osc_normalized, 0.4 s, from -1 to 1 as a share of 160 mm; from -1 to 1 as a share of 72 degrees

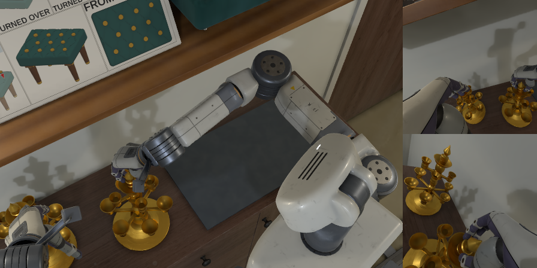R 514 131 299, 0 0 -100, 91 42 0, 21, tips 16 29 124, 24 65 125, 6 64 125, -10 42 56, -22 41 51. L 400 360 521, 0 -34 -94, -100 0 0, 96, tips 15 12 123, 21 -106 124, 4 -106 125, -13 -107 122, -28 -104 102. Base. Camera -28 391 1351, 41 -39 -83, -68 -73 1

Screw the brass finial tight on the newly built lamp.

[0.003, 0.004, 0.006, 0.007, -0.003, -0.598, 0.88, 0.001, 0.024, -0.004, -0.006, -0.007, -0.001, 0.001, -0.015, -0.007, 0.000, 0.000, 0.000, 0.000, 0.000, 0.000, 0.000, 0.000, 0.000, 0.000, 0.000, 0.000, -1.00, 0.000, 0.000, 0.000, 0.000, 0.000, 0.000, 0.000, 0.000, 0.000, 0.000, 0.000, 0.000, 0.000, 0.000, 0.000, 0.000, 0.000, 0.000]
